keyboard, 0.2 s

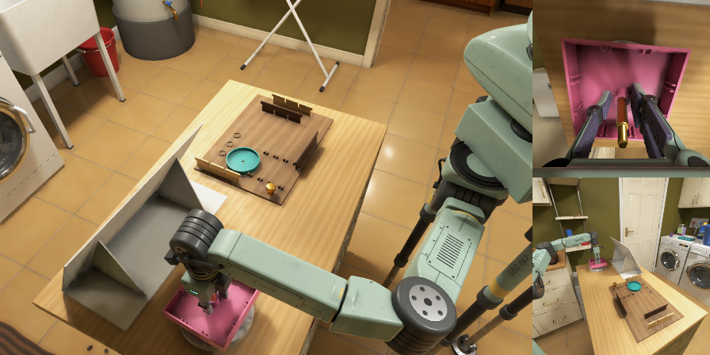R -109 785 332, 0 100 0, 42 0 91, 32. Base. Camera 861, 0 76 65, 100 0 0

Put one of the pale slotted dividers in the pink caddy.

> r3
